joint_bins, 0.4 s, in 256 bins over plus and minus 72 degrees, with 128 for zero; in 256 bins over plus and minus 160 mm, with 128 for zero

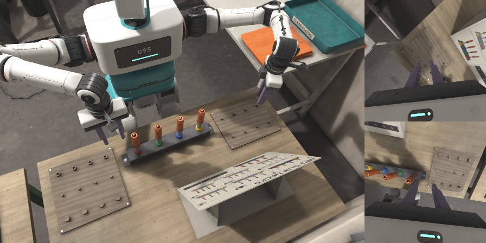R joints 141 42 -121 113 -54 83 55, 382 -189 219, 0 1 -100, 6 -100 -1, 45. L joints 103 78 -85 110 100 -106 -85, 380 395 168, 0 0 -100, 87 -48 0, 29. Torso joints 354. Base. Camera 831 -149 991, -47 22 -85, 37 93 3

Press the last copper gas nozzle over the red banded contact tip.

131 140 122 125 123 134 115 91 128 128 128 128 128 128 128 59 128 128 128 128
